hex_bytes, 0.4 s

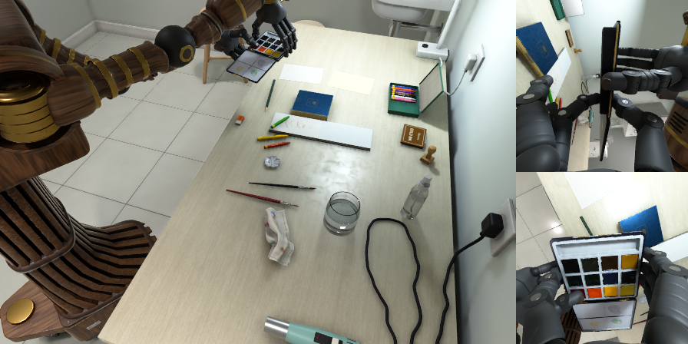R 45 550 1058, 11 99 11, 81 -2 -59, 115, tips 0 -69 145, 23 64 147, 0 64 147, -23 64 147. L -15 570 1057, 82 0 -58, -11 -98 -14, 9, tips 0 19 143, 23 -78 145, 0 -8 144, -23 -78 145. Camera 1599, -1 74 67, 100 1 0

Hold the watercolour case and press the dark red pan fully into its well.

8197E87FC8018007FA3478008008008008008008008008008008008008117FD7F1801806800FFF800800800800800800800800800800800800
